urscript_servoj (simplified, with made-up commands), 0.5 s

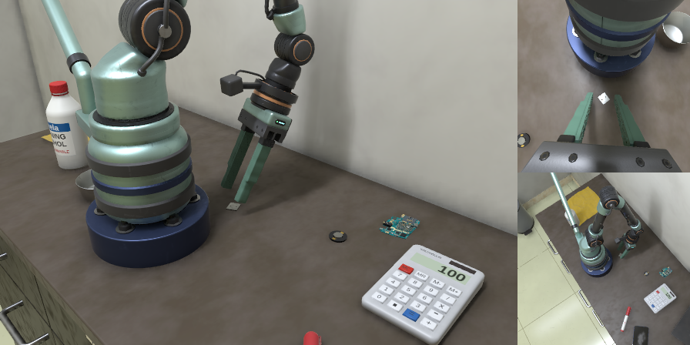R joints 6 19 147 41 -2, 138 -15 900, -45 5 -89, 8 100 2, 40. Camera -177 -571 1262, 48 74 -47, 83 -55 -2
servoj([0.1091, 0.3316, 2.5618, 0.7142, -0.0363])
rq_move(127)

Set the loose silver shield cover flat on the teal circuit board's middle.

servoj([0.0980, 0.4463, 2.5570, 0.5939, -0.0475])
rq_move(137)
